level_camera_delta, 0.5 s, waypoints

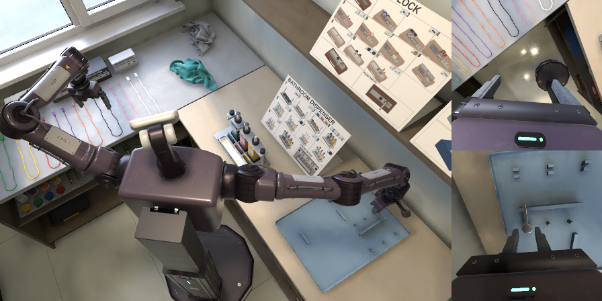R 569 1352 504, 0 100 0, -87 0 -50, 34. L -602 1010 846, 0 100 0, 99 0 -13, 110. Base. Camera 2190, -5 86 52, 100 6 0

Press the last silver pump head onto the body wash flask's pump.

R500509501 L500500500 B500500500
